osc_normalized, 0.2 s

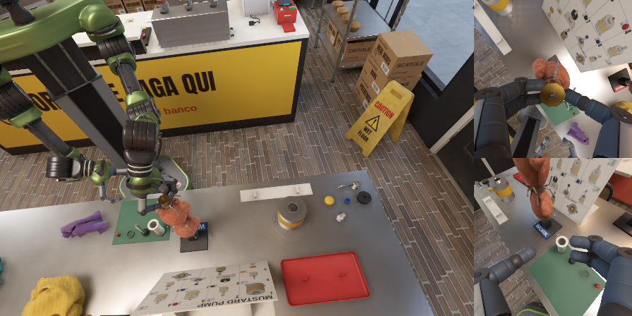R 578 -86 1064, 76 21 -61, 26 -97 0, 46, tips 0 -32 130, 12 31 130, -12 31 130. L 783 8 1184, 20 7 -98, 27 -96 -1, 23, tips 0 21 127, 12 -18 129, -12 -20 129. Base. Camera 1184 22 1830, -47 32 -82, 65 75 -8

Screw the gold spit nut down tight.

[0.000, 0.002, 0.000, 0.000, 0.000, 0.000, 0.27, 0.000, 0.000, 0.000, 0.000, 0.000, 0.000, 0.000, 0.000, 0.000, -0.004, -0.005, 0.000, 0.003, 0.000, -0.561, 0.87, 0.000, -0.005, -0.005, 0.000, 0.006, -0.001, 0.000, 0.007, -0.005, 0.000, 0.000, 0.000]
